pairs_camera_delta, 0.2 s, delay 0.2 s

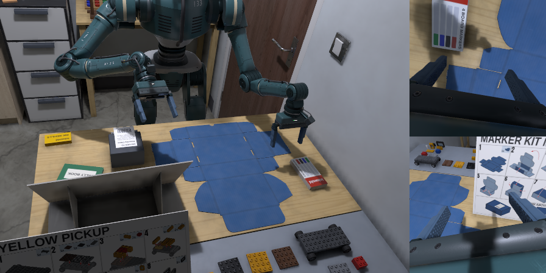R -150 -69 1095, 35 91 -23, -79 15 -60, 110. L 317 21 1277, -6 86 50, -95 10 -29, 110. Base. Camera 926, 12 -74 -66

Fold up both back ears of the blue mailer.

R: position x=-5 y=+0 z=+24 rotation rx=+9.1 ry=+12.7 rz=+6.8 | L: position x=+0 y=+0 z=-1 | base forward=+0 left=+0 turn_left=+0.0
